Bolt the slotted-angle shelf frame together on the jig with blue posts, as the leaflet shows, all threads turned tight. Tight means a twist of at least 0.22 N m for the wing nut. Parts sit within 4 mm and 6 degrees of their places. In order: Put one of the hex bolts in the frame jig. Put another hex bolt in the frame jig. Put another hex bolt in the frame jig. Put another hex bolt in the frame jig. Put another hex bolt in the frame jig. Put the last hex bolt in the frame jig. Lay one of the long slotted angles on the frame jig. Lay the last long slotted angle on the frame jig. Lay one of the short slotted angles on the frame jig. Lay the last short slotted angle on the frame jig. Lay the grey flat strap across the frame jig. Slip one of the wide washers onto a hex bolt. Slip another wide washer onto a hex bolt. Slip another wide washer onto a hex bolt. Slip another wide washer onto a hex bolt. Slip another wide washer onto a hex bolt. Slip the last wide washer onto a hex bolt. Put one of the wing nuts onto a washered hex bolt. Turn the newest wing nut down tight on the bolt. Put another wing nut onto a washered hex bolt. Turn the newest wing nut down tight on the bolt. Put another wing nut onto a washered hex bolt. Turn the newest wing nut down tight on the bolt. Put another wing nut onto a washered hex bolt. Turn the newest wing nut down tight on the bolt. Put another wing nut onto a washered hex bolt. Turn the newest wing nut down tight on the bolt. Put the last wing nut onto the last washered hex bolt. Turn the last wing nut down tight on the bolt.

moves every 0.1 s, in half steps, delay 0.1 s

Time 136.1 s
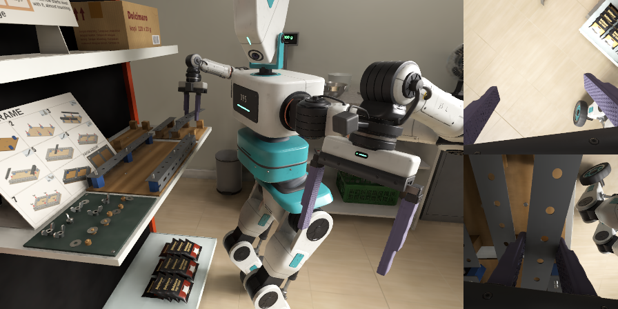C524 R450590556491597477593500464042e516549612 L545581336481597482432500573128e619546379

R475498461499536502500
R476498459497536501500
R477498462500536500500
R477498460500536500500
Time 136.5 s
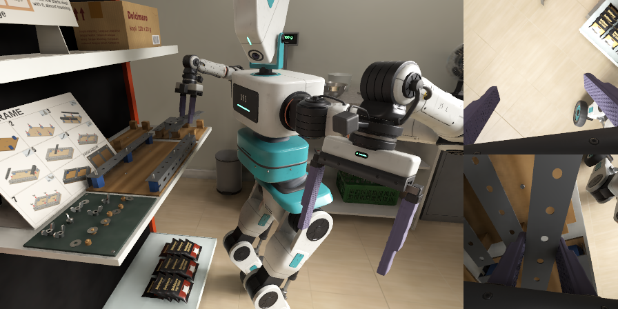C524 R445590548485597480580500440042e507547612 L545581337481597482432500573128e619546379

R475498461499536502500
R477498462499536502500
R477500460500536500500
R477500460498536499500
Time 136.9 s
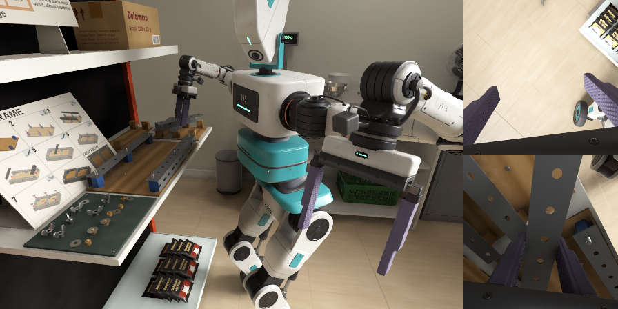C524 R440590539480597485561500421042e494546610 L545581337481597482432500573128e619546379

R477498460498536499500
R477498462499536502500
R477498462501536503500
R477498460500536500500
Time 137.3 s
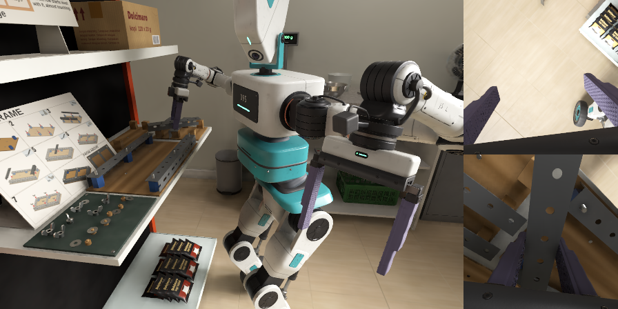C524 R435590530477597491537500407042e478548605 L545581337481597482432500573128e619546379

R477498460500536500500e429502454
R479500461500536500500e436498453 Le501496503
R479498461499536502500
R478498463499536502500
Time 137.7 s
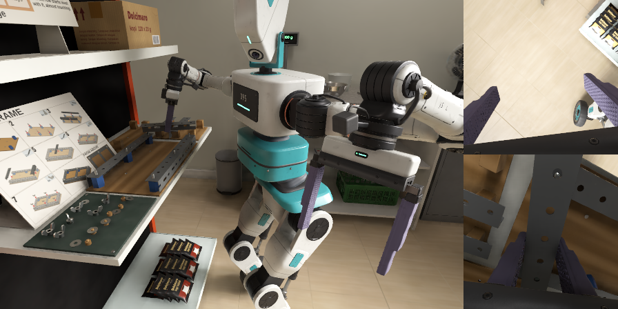C524 R430590522475597498511500401042e462549595 L545581337481597482432500573128e620545380

R480498463500534500500
R485498472500526500500
R491498482500516500500e481488475
R497498492500508500500
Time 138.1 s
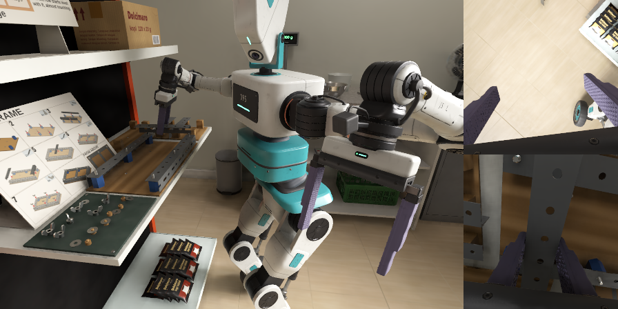C524 R426590515475597503488500401042e451549584 L545581336481597482432500573128e620545380

hold
R500500500
hold
R500498504
R503498517
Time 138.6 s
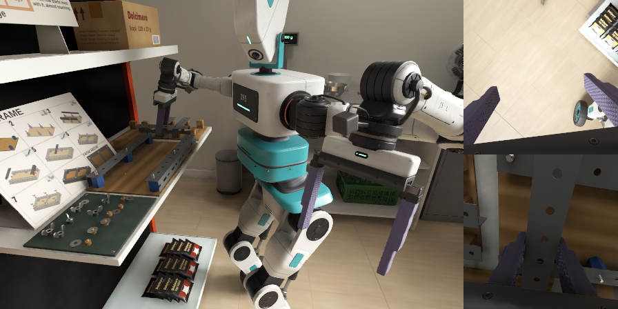C524 R425590514475597504486500401042e450548583 L545581336481597482432500573128e620545380

R506500534499500502500
R509500554500500504500
R510504565502500505500
R509518554
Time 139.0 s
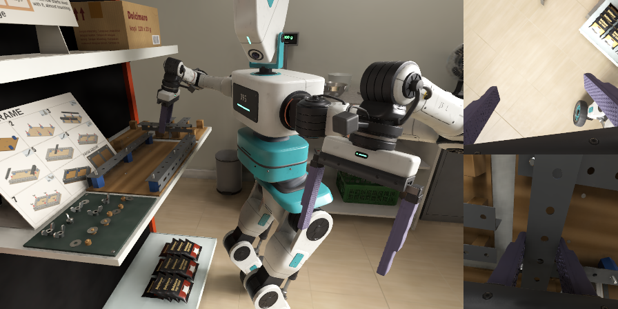C524 R427590523473596503486500401042e456548590 L545581336481597482432500573128e620545380

R505532531
R501538512
R500536500
R500524496
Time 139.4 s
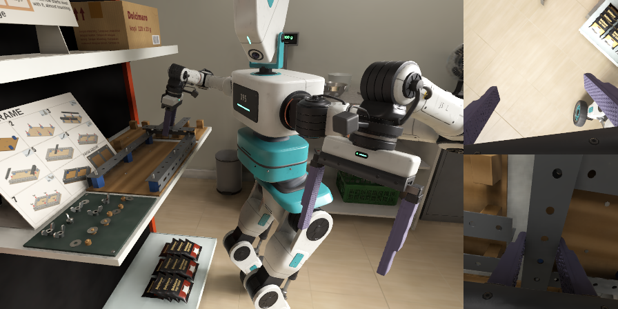C524 R428598529473596504486500401042e465549597 L545581336481597482432500573128e620545380

R500512496
hold
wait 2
R500500500
R500502500
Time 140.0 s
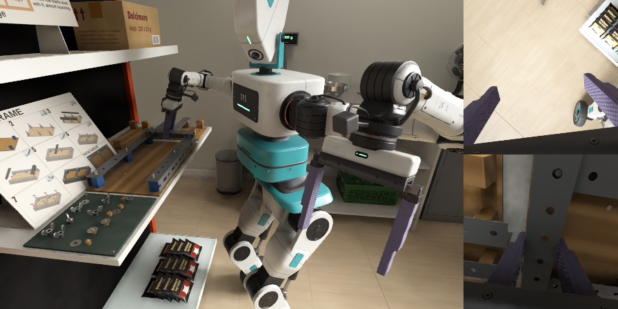C524 R427600528473596504486500401042e465550597 L545581337481597482432500573128e620545380

R502504501
R502506501
R500508500
R500508500
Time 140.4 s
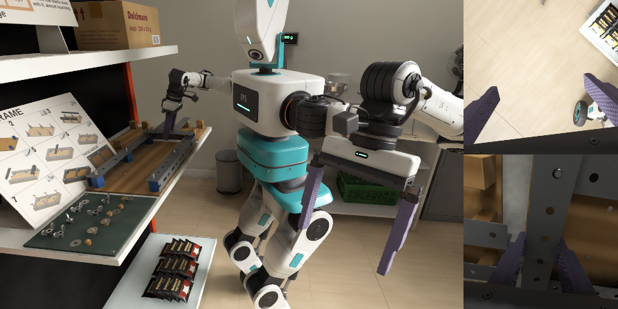C524 R428601528473596504486500401042e465550597 L545581337481597482432500573128e620545380

R500508500
R500508500
R500508500
R500508500
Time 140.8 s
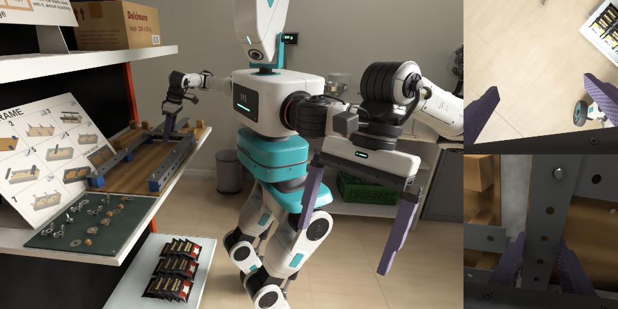C524 R427604528473596504486500401042e465551597 L545581337481597482432500573128e620545380

R500508500
R500506500
R500506500
hold
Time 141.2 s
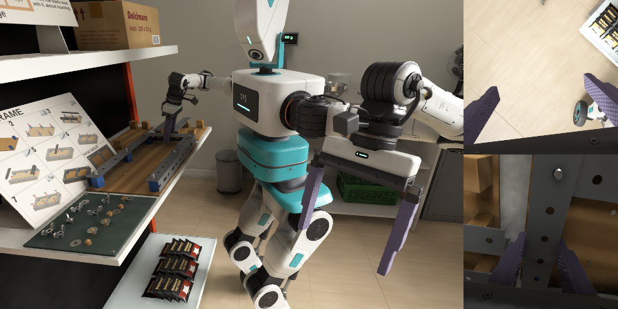C524 R428605528474596504486501401042e465551597 L545581336481597482432500573128e620545380

R500500500500500500500
R500498500499500502500
hold
hold
hold
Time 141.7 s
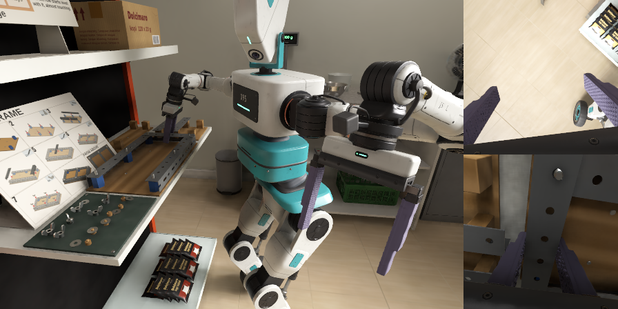C524 R428604528473596504486500401042e465551597 L545581336481597482432500573128e620545380

R500500500
R500500500501500503514
hold
hold
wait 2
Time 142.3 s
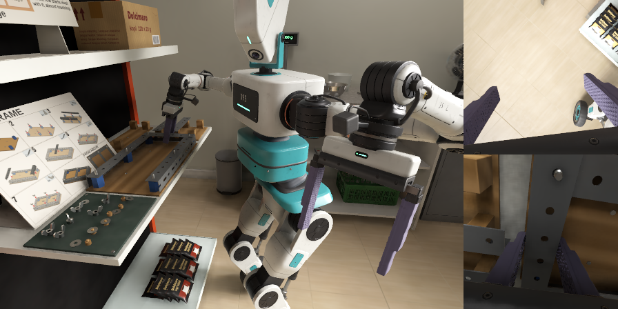C524 R428604528473596504486500401055e465551597 L545581336481597482432500573128e620545380

hold
R500498500
R500484500
R500468500
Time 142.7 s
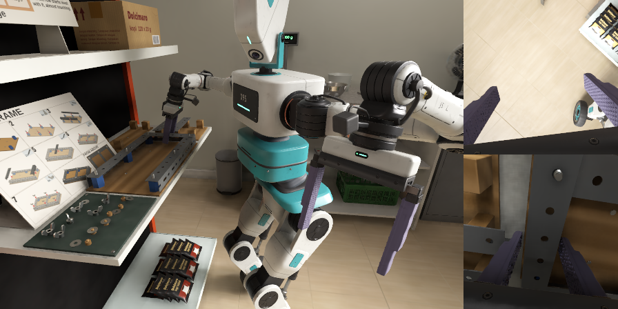C524 R428604528472596504486500401056e465551597 L545581336481597482432500573128e620545380

R500462500
R499462502
R500474504500496500500
R503486508500490500503
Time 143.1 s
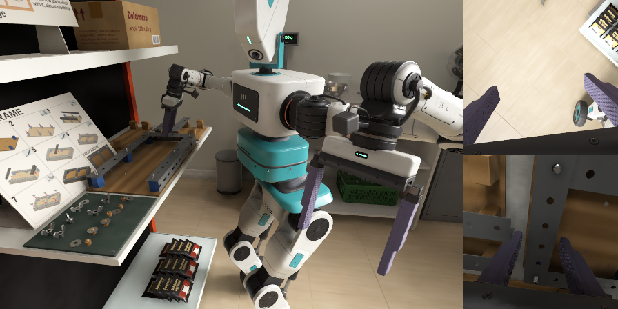C524 R428596529472596504487500401056e464550597 L545581336481597482432500573128e620545380

R505492518502480501500
R506494525502470501500
R506498532503466499500
R506500532503464499500
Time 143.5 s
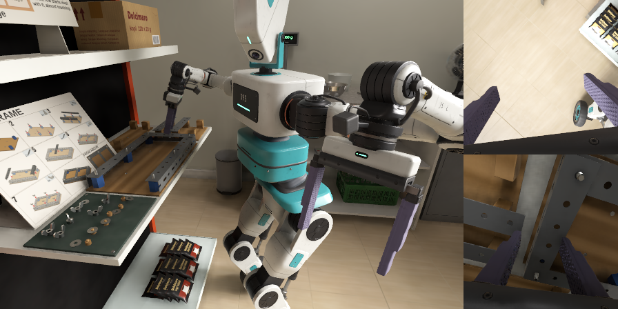C524 R429594533471596500504501400059e470549601 L545581336481597482432500573128e620545380

R506500532505464498500
R506500532507464499500
R506500532508464497500
R506500532507464495500
